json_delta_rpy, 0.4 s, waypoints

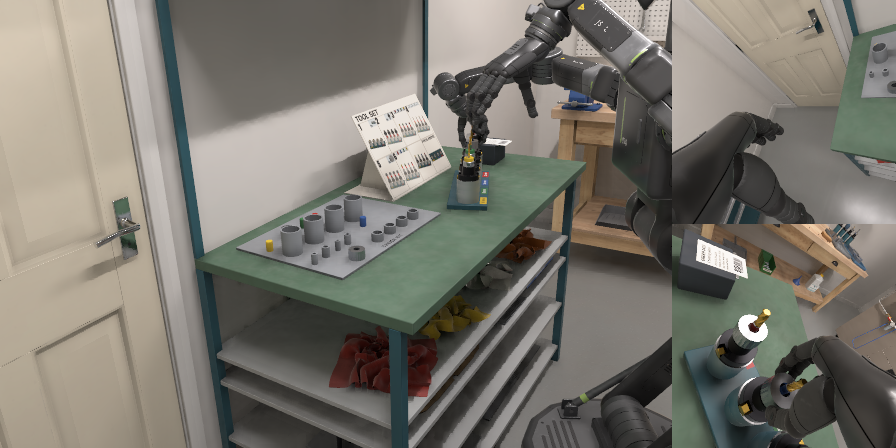R 382 -548 154, 0 0 -100, -88 -47 0, 35, tips 16 22 124, 24 71 126, 6 72 125, -10 42 56, -22 42 51. L 407 291 422, 0 0 -100, -97 -25 0, 96, tips 15 12 123, 21 -106 124, 4 -106 125, -13 -107 122, -28 -104 102. Base. Camera 572 1453 668, 12 -92 -37, -99 -11 -5

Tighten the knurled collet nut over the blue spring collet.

{"right": {"position": {"x": 0.4, "y": 0.5, "z": -0.4}, "rotation": {"roll": 0.0, "pitch": -0.2, "yaw": -51.0}, "grip": 0.21, "thumb": {"thumb_x": 0.3, "thumb_y": 13.9, "thumb_z": -3.4}, "index": {"index_x": -1.1, "index_y": -6.0, "index_z": -1.2}, "middle": {"middle_x": 0.5, "middle_y": -6.9, "middle_z": -2.2}, "ring": {"ring_x": -0.1, "ring_y": 0.7, "ring_z": -0.7}, "little": {"little_x": 0.7, "little_y": -1.0, "little_z": 0.6}}, "left": {"position": {"x": -0.1, "y": 0.0, "z": 0.5}, "rotation": {"roll": -0.2, "pitch": -0.3, "yaw": -0.6}}, "base": {"forward": 0.1, "left": 0.5, "turn_left": 0.0}}
